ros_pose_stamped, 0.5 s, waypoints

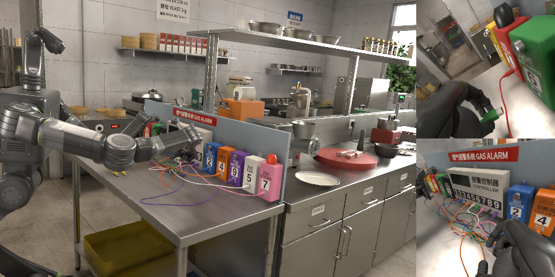R 576 18 133, -48 47 -74, 71 71 0, 14, tips 17 27 106, 17 67 108, 6 43 74, -10 40 66, -22 39 59. L 441 575 65, 8 21 -98, 41 -90 -16, 11, tips 15 -34 124, 24 -60 125, 6 -60 124, -10 -43 55, -22 -42 50. Base. Camera 356 -1331 526, 25 94 -21, 97 -25 6
right_pose: {position: {x: 0.5760, y: 0.0177, z: 0.1334}, orientation: {x: -0.358, y: -0.862, z: -0.135, w: 0.332}}
right_gripper: {position: 0.0135}
right_thumb: {thumb_x: 0.0175, thumb_y: 0.0266, thumb_z: 0.1061}
right_index: {index_x: 0.0175, index_y: 0.0670, index_z: 0.1080}
right_middle: {middle_x: 0.0062, middle_y: 0.0432, middle_z: 0.0740}
right_ring: {ring_x: -0.0103, ring_y: 0.0403, ring_z: 0.0661}
right_little: {little_x: -0.0216, little_y: 0.0387, little_z: 0.0593}
left_pose: {position: {x: 0.4413, y: 0.5755, z: 0.0651}, orientation: {x: -0.973, y: -0.204, z: -0.060, w: 0.093}}
left_gripper: {position: 0.0107}
left_thumb: {thumb_x: 0.0145, thumb_y: -0.0341, thumb_z: 0.1244}
left_index: {index_x: 0.0244, index_y: -0.0598, index_z: 0.1251}
left_middle: {middle_x: 0.0061, middle_y: -0.0598, middle_z: 0.1240}
left_ring: {ring_x: -0.0102, ring_y: -0.0428, ring_z: 0.0553}
left_little: {little_x: -0.0221, little_y: -0.0424, little_z: 0.0504}
base: {forward: 0.0000, left: 0.0000, turn_left: 0.000}

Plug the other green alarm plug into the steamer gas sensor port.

right_pose: {position: {x: 0.5760, y: 0.0178, z: 0.1334}, orientation: {x: -0.358, y: -0.862, z: -0.135, w: 0.332}}
right_gripper: {position: 0.0134}
right_thumb: {thumb_x: 0.0174, thumb_y: 0.0264, thumb_z: 0.1061}
right_index: {index_x: 0.0174, index_y: 0.0670, index_z: 0.1079}
right_middle: {middle_x: 0.0062, middle_y: 0.0432, middle_z: 0.0741}
right_ring: {ring_x: -0.0103, ring_y: 0.0399, ring_z: 0.0654}
right_little: {little_x: -0.0212, little_y: 0.0388, little_z: 0.0594}
left_pose: {position: {x: 0.4707, y: 0.5996, z: 0.0523}, orientation: {x: -0.973, y: -0.204, z: -0.060, w: 0.093}}
left_gripper: {position: 0.0000}
left_thumb: {thumb_x: 0.0179, thumb_y: -0.0612, thumb_z: 0.1134}
left_index: {index_x: 0.0221, index_y: -0.0479, index_z: 0.1209}
left_middle: {middle_x: 0.0058, middle_y: -0.0496, middle_z: 0.1194}
left_ring: {ring_x: -0.0106, ring_y: -0.0423, ring_z: 0.0560}
left_little: {little_x: -0.0217, little_y: -0.0424, little_z: 0.0503}
base: {forward: 0.0000, left: -0.0002, turn_left: 0.000}
